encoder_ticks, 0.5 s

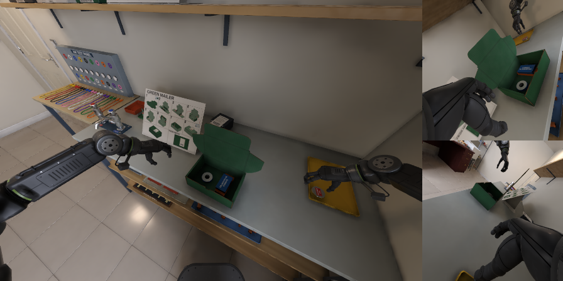R joints 26 86 -50 89 133 -54 -86, 408 -436 118, 2 6 -100, 44 89 6, 71, tips 13 -2 105, 19 81 106, 5 81 106, -8 33 56, -18 33 50. L joints 46 65 -53 112 89 -48 -23, 490 198 192, 10 -14 -99, -53 83 -17, 48, tips 13 -9 104, 18 -70 105, 3 -70 105, -11 -71 102, -23 -72 92. Torso joints 840. Base. Head 0 45. Camera 134 -1 653, 71 0 -71, 0 -100 0
2342,3031,1477,3055,3556,1434,1069,71,13,-2,105,19,81,106,5,81,106,-8,33,56,-18,33,50,2568,2788,1446,3318,3059,1503,1782,48,13,-9,104,18,-70,105,3,-70,105,-11,-71,102,-23,-72,92,840,0,0,2048,2045,2558

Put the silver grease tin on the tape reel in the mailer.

2390,2899,1460,2752,3546,1290,906,71,13,-2,105,20,81,106,5,81,106,-8,33,56,-18,33,50,2567,2788,1445,3317,3059,1505,1781,48,13,-8,104,17,-69,105,4,-70,105,-11,-70,102,-23,-72,91,841,0,0,2048,2045,2558
